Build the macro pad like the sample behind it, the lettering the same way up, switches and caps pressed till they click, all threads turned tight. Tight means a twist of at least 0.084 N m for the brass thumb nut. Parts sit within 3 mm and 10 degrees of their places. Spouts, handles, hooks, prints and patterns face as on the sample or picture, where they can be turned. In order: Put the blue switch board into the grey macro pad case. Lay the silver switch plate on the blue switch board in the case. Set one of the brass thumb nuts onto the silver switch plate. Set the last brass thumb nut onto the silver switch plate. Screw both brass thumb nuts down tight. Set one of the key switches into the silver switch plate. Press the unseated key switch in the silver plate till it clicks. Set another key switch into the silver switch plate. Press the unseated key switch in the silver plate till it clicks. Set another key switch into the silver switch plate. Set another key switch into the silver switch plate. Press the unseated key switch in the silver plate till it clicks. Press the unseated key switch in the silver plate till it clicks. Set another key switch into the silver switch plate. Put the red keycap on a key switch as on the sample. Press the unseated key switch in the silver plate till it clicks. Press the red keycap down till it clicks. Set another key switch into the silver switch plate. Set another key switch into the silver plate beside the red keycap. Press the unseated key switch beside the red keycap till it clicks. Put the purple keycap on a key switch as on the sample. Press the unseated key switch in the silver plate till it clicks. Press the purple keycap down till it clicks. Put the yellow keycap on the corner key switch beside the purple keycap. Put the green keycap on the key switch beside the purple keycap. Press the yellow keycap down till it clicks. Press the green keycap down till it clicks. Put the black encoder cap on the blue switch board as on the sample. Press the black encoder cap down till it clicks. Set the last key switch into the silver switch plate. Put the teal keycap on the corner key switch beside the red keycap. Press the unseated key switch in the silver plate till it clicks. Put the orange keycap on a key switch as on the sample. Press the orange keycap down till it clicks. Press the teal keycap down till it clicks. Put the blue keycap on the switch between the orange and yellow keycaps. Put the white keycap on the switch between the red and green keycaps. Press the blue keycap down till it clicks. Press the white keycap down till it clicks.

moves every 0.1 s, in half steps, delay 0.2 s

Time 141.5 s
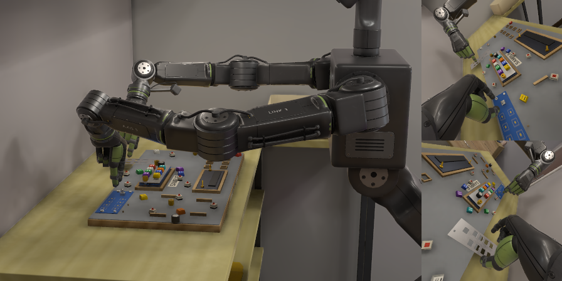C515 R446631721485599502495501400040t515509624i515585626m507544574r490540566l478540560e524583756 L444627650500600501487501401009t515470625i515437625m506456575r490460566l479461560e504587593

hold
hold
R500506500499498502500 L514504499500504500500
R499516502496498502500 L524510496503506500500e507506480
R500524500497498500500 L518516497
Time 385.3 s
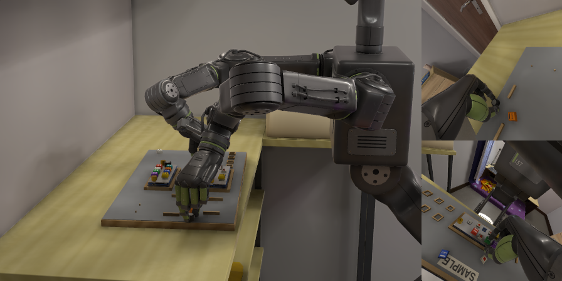C515 R498629671503599514600498499007t515530624i515562624m507543574r490540566l478539559e515574719 L489634608499600500558501582006t515468625i516440625m506456573r491460564l479461558e520557562

R480480530496516502500t500498500i500502500e501478524 L512472544500516500500m500500497l501499498
R467484546495526503500i500500499 L521474572499526502500m500500497r500500497l500499498e475476542
R457490558493532505500 L525476591499534502500e467474561
R446494567492538504500 L526478606500540500500m500500497r499499498l500500498e465478573
R441498573493542502500 L527480611500542500500e467482577
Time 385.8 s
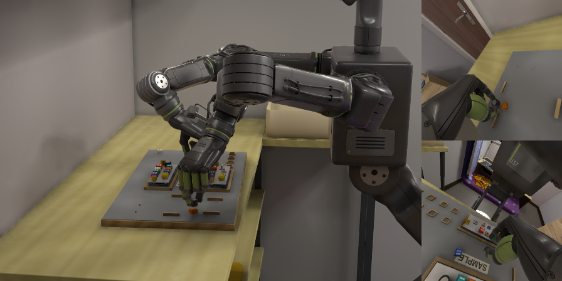C515 R491625678503599511599499483011t515529624i515565625m506543574r490540566l478539559e515571724 L491628619499600499569501572005t515468625i515440626m506456568r491460560l479460554e517553567

R441498573493542502500 L529482612500542500500e470484582
R444498570493540505500 L530482614501542498500m500500498r500499499l500499499e475486583
R449500564493538505500 L530484614501542498500e481488586
R455502557493532505500 L527486614502544501500e485492584
R468504541496524505500 L527488614502544501500e490496580
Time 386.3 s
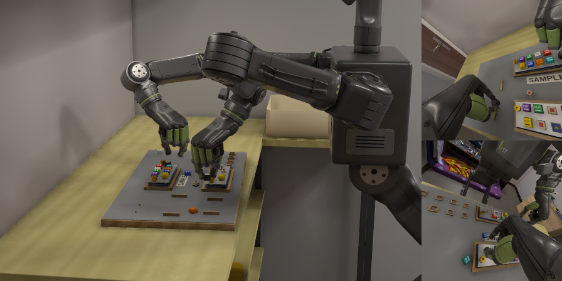C515 R475625697503600503585499447011t515528624i515565625m507543574r490540566l478539559e517572735 L498623650499600499592501540005t515468625i515440626m506456565r490459558l478459553e509548589

R479502525500516503500 L528490610501542498500e494500579
R493504512 L526494600501538498500e498504571
R500504503 L522498586502534501500e500506560
R503506497 L517504564502526501500e500510544
R503502497 L511506540503516500500e499510526
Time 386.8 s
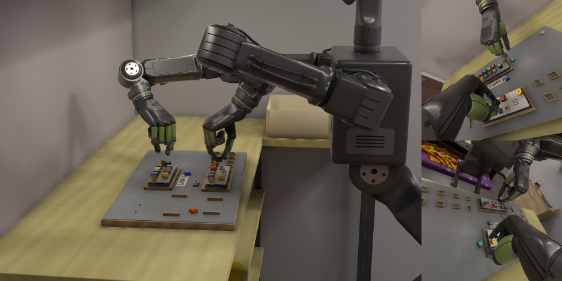C515 R468627705502600501575499434011t515528624i515565625m507543574r490540566l478539559e517573736 L505621680499600499600501502005t515468625i515440626m506456564r490459558l478459552e506546612

L506512518
L503516503
L503514497
L503508497
hold
